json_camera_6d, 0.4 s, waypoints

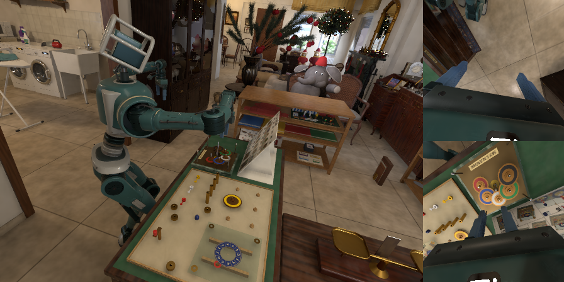R 66 -37 1177, -8 87 48, 53 -37 76, 34. L -348 -312 1515, -9 88 47, -53 -44 72, 110. Base. Camera 714, 9 -88 -47
{"right": {"position": [0.066, -0.037, 1.177], "rotation": [-0.845, -0.317, 0.431, 0.529, -0.372, 0.763], "gripper": 0.034}, "left": {"position": [-0.348, -0.312, 1.515], "rotation": [-0.841, 0.183, -0.509, -0.533, -0.439, 0.723], "gripper": 0.110}, "base": [0.000, 0.000, 0.000]}

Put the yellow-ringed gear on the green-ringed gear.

{"right": {"position": [0.090, 0.034, 1.046], "rotation": [-0.845, -0.317, 0.432, 0.529, -0.371, 0.763], "gripper": 0.034}, "left": {"position": [-0.348, -0.313, 1.515], "rotation": [-0.841, 0.183, -0.509, -0.533, -0.440, 0.723], "gripper": 0.110}, "base": [0.000, 0.000, 0.000]}
